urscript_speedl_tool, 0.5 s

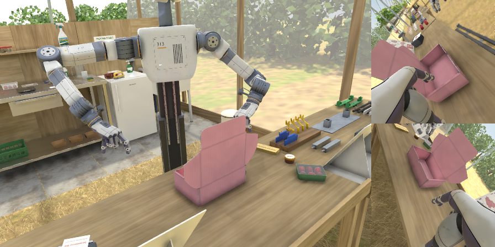R -326 488 987, 6 99 -11, 97 -9 -23, 96, tips 15 -12 123, 24 102 126, 6 106 125, -10 40 67, -22 39 60. L 223 489 1099, -2 99 -12, 80 9 59, 96, tips 15 12 123, 24 -102 126, 6 -106 125, -10 -40 66, -21 -39 60. Base. Camera 669, -2 36 93, 100 7 0

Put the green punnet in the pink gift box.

speedl(in_tool([0.004, -0.003, 0.047, 0.00, 0.00, 0.00]), a=5) # right
rq_move(0) # right
set_thumb([0.000, 0.000, 0.000]) # right
set_index([0.000, 0.000, 0.000]) # right
set_middle([0.000, 0.000, 0.000]) # right
set_ring([0.000, 0.000, 0.000]) # right
set_little([0.000, 0.000, 0.000]) # right
speedl(in_tool([0.003, 0.004, 0.047, 0.00, 0.00, 0.00]), a=5) # left
rq_move(0) # left
set_thumb([0.000, 0.000, 0.000]) # left
set_index([0.000, 0.000, 0.000]) # left
set_middle([0.000, 0.000, 0.000]) # left
set_ring([0.000, 0.000, 0.000]) # left
set_little([0.000, 0.000, 0.000]) # left
set_base([0.000, 0.001, 0.000])
